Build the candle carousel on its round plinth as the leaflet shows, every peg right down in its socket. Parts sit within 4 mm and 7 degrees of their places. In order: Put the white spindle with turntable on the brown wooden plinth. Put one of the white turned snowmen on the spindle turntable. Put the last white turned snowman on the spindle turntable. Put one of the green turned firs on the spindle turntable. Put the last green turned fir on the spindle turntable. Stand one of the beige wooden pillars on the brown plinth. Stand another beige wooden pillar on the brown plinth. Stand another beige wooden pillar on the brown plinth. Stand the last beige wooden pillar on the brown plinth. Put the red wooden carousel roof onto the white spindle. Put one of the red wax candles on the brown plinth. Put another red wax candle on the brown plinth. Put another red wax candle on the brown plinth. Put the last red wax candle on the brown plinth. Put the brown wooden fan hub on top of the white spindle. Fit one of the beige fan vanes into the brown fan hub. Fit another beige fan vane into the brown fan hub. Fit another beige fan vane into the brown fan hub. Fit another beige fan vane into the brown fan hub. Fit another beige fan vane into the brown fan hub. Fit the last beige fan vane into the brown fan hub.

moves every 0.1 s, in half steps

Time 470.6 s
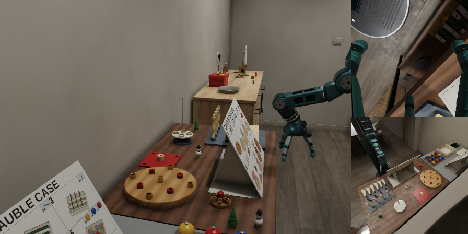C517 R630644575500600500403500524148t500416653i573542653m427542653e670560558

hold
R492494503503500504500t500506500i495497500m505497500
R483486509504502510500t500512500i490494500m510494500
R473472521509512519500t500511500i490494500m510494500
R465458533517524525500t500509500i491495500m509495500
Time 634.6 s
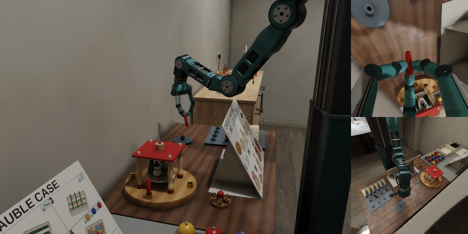C517 R511608609516595472545467417009t500487652i511506652m489506652e559566572

R475502477500492500500i492494495m508493495
R487500489i492494495m508493495
Ri492494496m508493495
R500500500500500502500i492493496m508493495
Ri492493496m508493495
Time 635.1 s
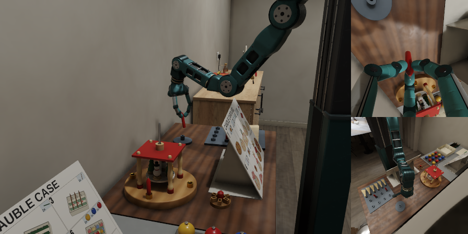C517 R507608606517595472549468419009t500487652i511506652m489506652e557566570

R500500498i492493495m508493495
R489500488500496500500i492493495m508493495
R477502475500492500500i492493495m508493495
R458502458502486502500i492493495m508493495
R443504441502482502500i492493495m508493495
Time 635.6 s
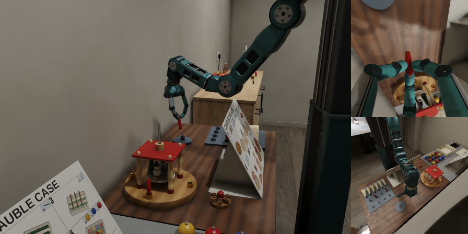C517 R501609600518595475555469422009t500487652i511506652m489506652e555566568

R432504425502476502500i492493495m507493495
R428504415502474504500i492493495m507493495
R430504409504474506500i492493495m507493495
R431504407504476506500t500509496i492493495m507493496
R435502405504476508500i493493495m507493496
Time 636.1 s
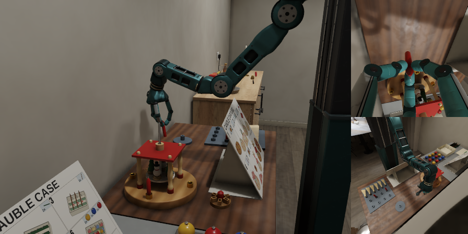C517 R484610578520596482572473436009t500487652i511506652m489507652e547563558

R437502403502476508500i493493495m507493496
R443506401502476508500i493493495m508492495
R445506399502476510500i492493495m508492495
R449506396502478510500i492493496m508493496
R453508396502478510500i492493496m507493496
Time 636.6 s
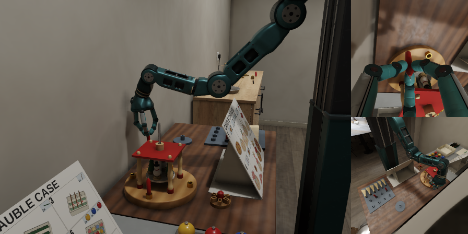C517 R469611552516598489585480452009t500487652i511506652m489507652e541560546

R455512396500478510500i492493495m507493495
R459518396501480512500i492493495m508492495
R463526400501482512500i492493495m507492495
R470532409500484510500i493493495m507493495
R477538431500486508500i493493495m507493495
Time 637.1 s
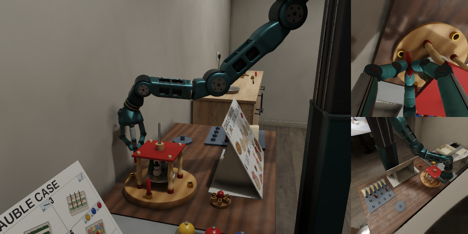C517 R460618526510599492594488467009t500487652i511506652m489507652e537556534

R484542453500490506500i493493495m507493495
R491536474i493493496m507493496
R497526488i493493496m507493496
R500514498i493493496m507493496
R500510500500500502500i492493495m507492495
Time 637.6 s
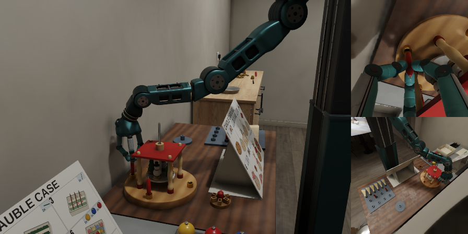C517 R458625521508599492595490470009t500487652i511506652m488507652e534553530

Ri492493495m507492495
Ri492493495m507492495
Ri492493495m507493496
Ri492493495m507493496
Ri492493495m507493496
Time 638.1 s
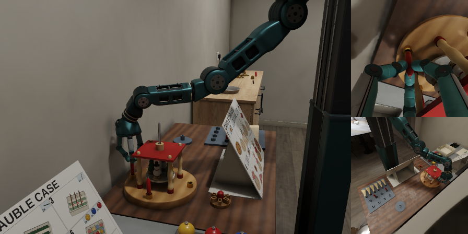C517 R458625521507599492595491470009t500487652i511506652m488507652e535553530

R500500502i493493495m507492495
R500502504i493493495m507492495
R500506504t500509495i493493495m507492495
R500512502i493493495m507493496
R500516500i493493495m507493496
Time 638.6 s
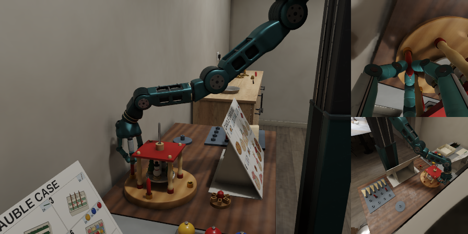C517 R458627522507599492595491470009t500487651i511506652m489507652e534553531

R500518500i493493496m507493496
R500516498i493493496m507493496
R500514500i493493496m507493496
R500510500i492493496m507493496
Ri492493496m507493496
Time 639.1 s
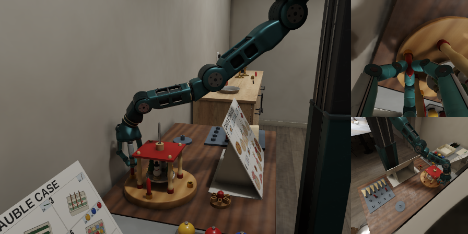C517 R458630522507599492595491470009t500487651i511506652m488507652e533551530

Ri493493496m507493496
Ri493493495m507492496
Rt500507497i494495497m505494497
Rt500502499i498498499m502498499
Rt500499500i501500500m499500500
Rt500499500i501501500m499501500
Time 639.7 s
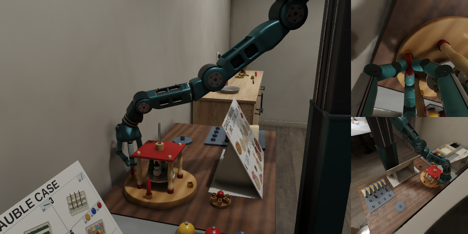C517 R458630522507599492595491470011t500486652i512507652m488507652e533551530

Rt500498500i502501500m498501500
R500502500t500498500i502501500m498501500
Rt500494500i506503500m495503500
hold
hold
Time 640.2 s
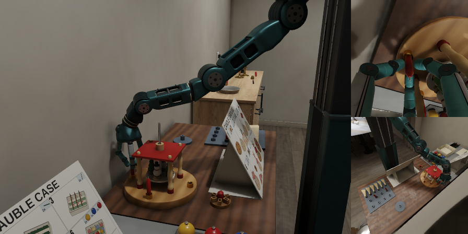C517 R458631522507599492595491470022t500481652i516510652m483510652e533551530

Rt500498500
Rm499501500
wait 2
R500498500
R500496500
Ri501500500
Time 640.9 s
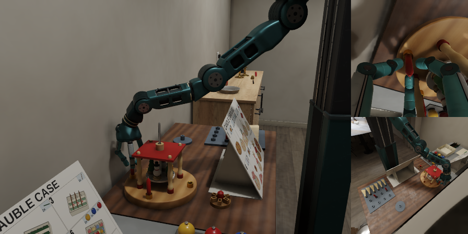C517 R458630522507599492595491470026t500479652i518511652m481511652e533551530

hold
hold
R500496500
R500484500t500499501e500486500
R500466500e500468500
R500450500e502458502
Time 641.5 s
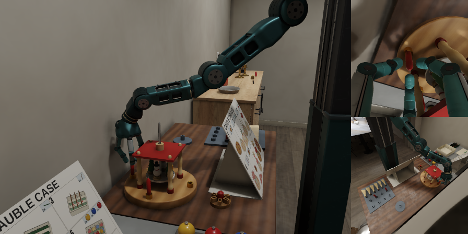C517 R458625522507599492595491470027t500478653i519511652m481511652e533548530

R502444500e506462502
R502448500e504460502
R500454500e500456500
R500464500e496452500
R500476500e492454500
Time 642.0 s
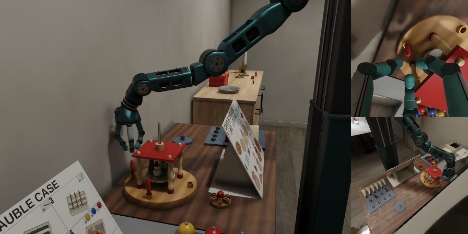C517 R458613522507599492595491470027t500478653i519511652m481511652e533538530

hold
hold
hold
hold
hold
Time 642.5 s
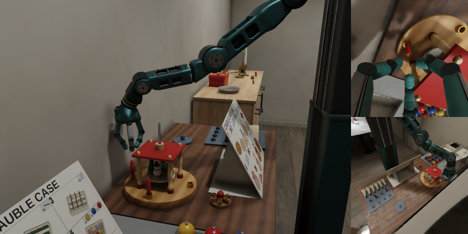C517 R458613522507599492595491470027t500478653i519511652m481511652e533534530

R502486504t500497500i503502500m497502500
R509470512498504500500
R522462531498510498500
R539464552498516496500
R553474572498524496500
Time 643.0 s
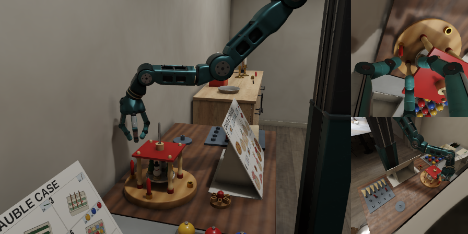C517 R462606528508599491593490464034t500475653i522513652m478512652e540542534

R562484585496530496500
R566494591496536496500
R567500593496538496500
R568504591498540496500
R568504589498540496500
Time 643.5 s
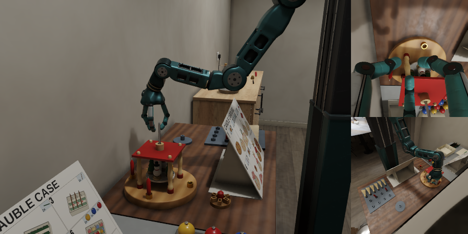C517 R480604552505599485575486435034t500475653i522513652m478513652e554553543

R570506589498542496500
R570508589498546496500
R572508587498548496500
R572508585498548496500
R574508585500550496500
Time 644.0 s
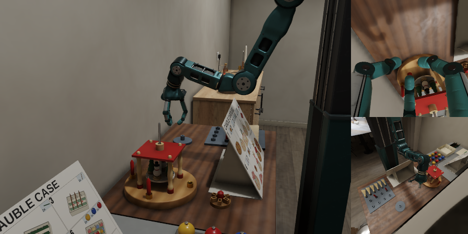C517 R499606575500598480541482411034t500475653i522513652m478513652e566559550

R576510582500552496500
R578512580500552496500
R580512578500554496500
R582512576500554496500
R582514574500556496500
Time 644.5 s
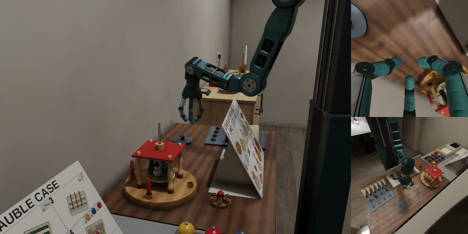C517 R517609594494598481499481402034t500475653i522513652m478513652e576561554

R584516572500556494500
R585518570502556494500
R587520568502556494500
R589522564500556492500
R589524560500554490500
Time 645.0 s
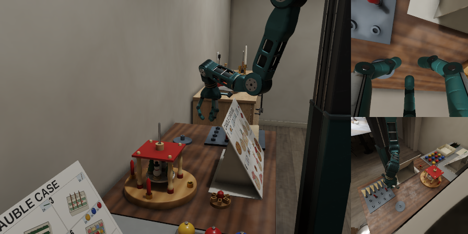C517 R541614614489598485447481417034t500475653i522513652m478513652e581562558

R589526558500552490500
R587528552500550490500
R582530544500546490500
R568532533500536490500
R553530523500528492500
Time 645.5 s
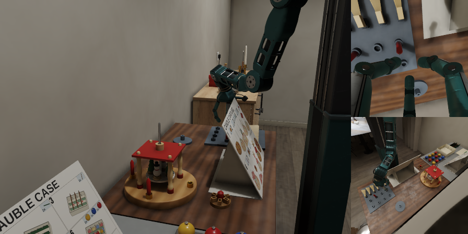C517 R560621625491599487419486443034t500475653i522513652m478513652e584561565

R533524514500518494500
R516520505
R506514502500502498500
R502508500
hold
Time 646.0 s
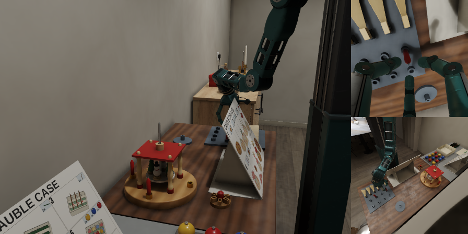C517 R565626627493599487414488450034t500475653i522513652m478513652e584560567

R500500500
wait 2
R500512500t500506500i496497500m504498500
R500524500t500512500i491495500m509495500
R500534498500502500500t500513500i490494500m510494500
R500538500502502500500t500506500i491495500m509495500
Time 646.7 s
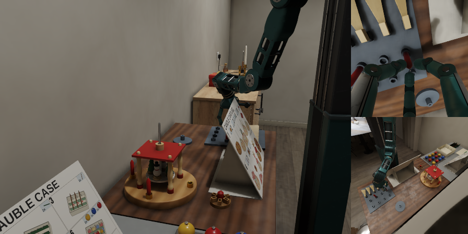C517 R565630627493599487414488451017t500485653i515509653m485509653e584560568

R500532500t500504500i495497500m505497500
R500522500t500502499i498499499m501499499
R500512498t500506497i495497496m505497496
Rt500509495i490494493m509495494
Rt500509496i489493494m511494494
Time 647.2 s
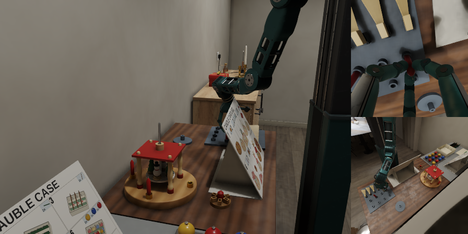C517 R565635627493599488414488451009t500489652i512507652m488507652e584560568

R500502500
hold
hold
hold
R500500500
R500488500
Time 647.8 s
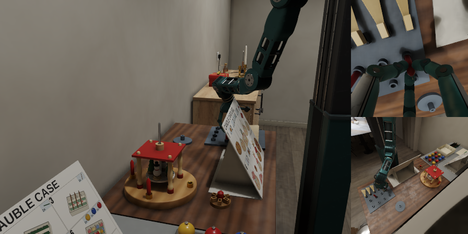C517 R565635627493599488414488451009t500489652i512507652m488507652e584560568

R498472498
R485460489496498498500
R469458475490494494500
R446476461484490491500
R425498446481486489500
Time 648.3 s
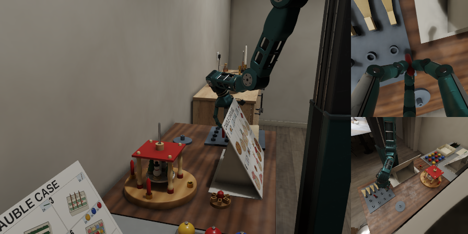C517 R558628620499598480416488447009t500489652i512507652m488507652e581559568

R415512434485484489500
R415514430489482488500
R418514426494480492500
R420510424496480494500
R420508422500480498500
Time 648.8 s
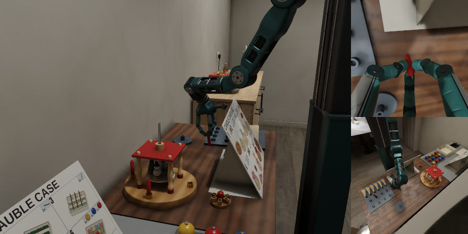C517 R538631603510596475424491436009t500489652i512507652m488507652e568556566

R420504422504480500500
R424502422504478502500
R424500420504478506500
R428498417506478508500
R430494415506478510500
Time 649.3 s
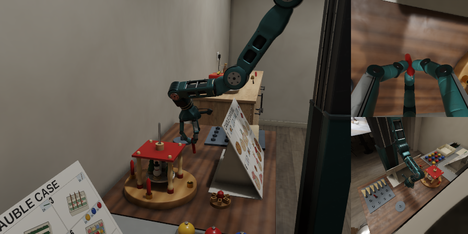C517 R517631580512598483440494421009t500489652i512507652m488507652e560555556

R434490413504478510500t500508496i489494494m510495495
R436490411505478512500
R440488409505478512500
R444484409503478512500
R450484412500480510500
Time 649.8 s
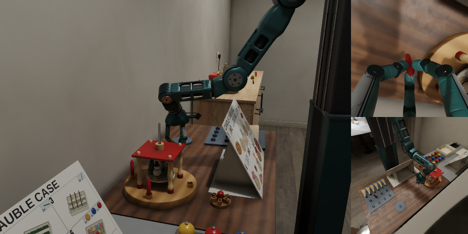C517 R501628557505599489457492410009t500489652i512507652m488507652e555554544

R458486418500482508500
R466488428500484506500
R473488441500488506500
R482492461500492504500i489495494m510496495
R491496476500494502500i489495494m510496495
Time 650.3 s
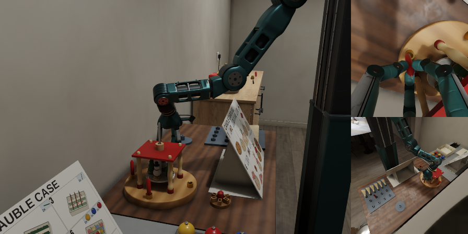C517 R494625542502600490468491406009t500489652i512507652m488507652e552552536

R495498486498496500500i489495494m510496495
Ri489495494m510496495
R498500498i489495494m510496495
Ri489495494m510496495
Ri489495494m510496495
Ri489495494m510496495
Ri489495494m510496495
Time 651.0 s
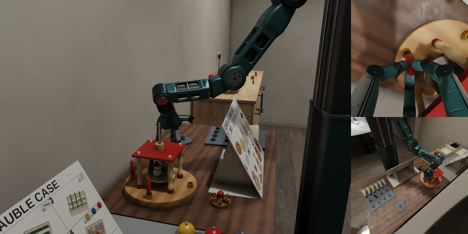C517 R494625540502599489469491405009t500489652i512507652m488507652e551551536

R502502502i489495494m510496495
R502504502i489495494m510496495
R502508502i489495494m510496495
R500512502i489495494m510496495
R500516500i488495494m510496495
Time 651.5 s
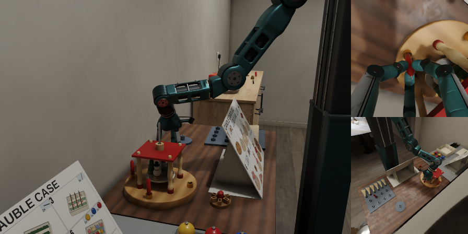C517 R494627541502599489469491405009t500489652i512507652m488507652e551551536

R500518500i488495494m510496495
R500518500i488495494m510496495
R500516500i488495494m510496495
Ri488496494m510496495
Ri488496494m510496495
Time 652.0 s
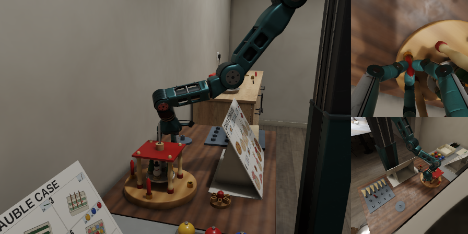C517 R494630541502599489469491405009t500489652i512507652m488507652e549550536

R502502500i488496494m510496495
Ri488496494m510496495
Rt500506497i491497496m508497497
Rt500502499i497499499m503499499
R500502500t500499500i501500500m499500500
Rt500499500i501501500m499501500
Rt500498500i501501500m498501500
Rt500497500i502501500m498501500
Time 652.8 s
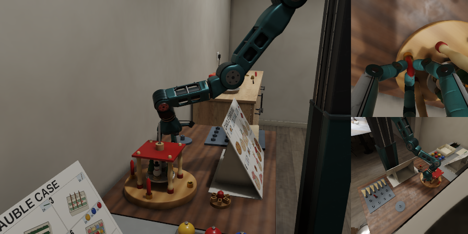C517 R494631541502599489469491405013t500487652i514508652m486508652e549550536

Rt500493500i505503500m495503500
Rt500489500i509505500m491505500
Ri507504500m493504500
Rt500494500
hold
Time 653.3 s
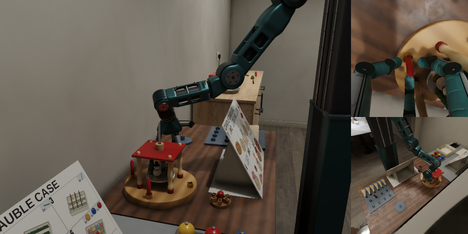C517 R494631541502599489469491405033t500476652i521512652m478512652e549550536

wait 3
R500498500
hold
R500494500
R500482500
R500470504
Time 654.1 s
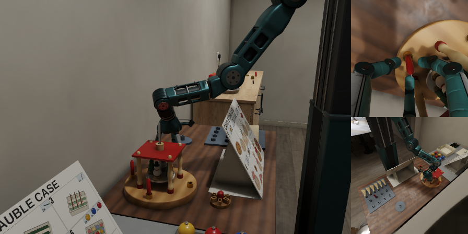C517 R494630541502599489469491405034t500475652i522513652m478513652e550551536

R503472522500504500500
R506480546498508502500
R512490576494510504500
R519500597490512506500
R525504609490510508500
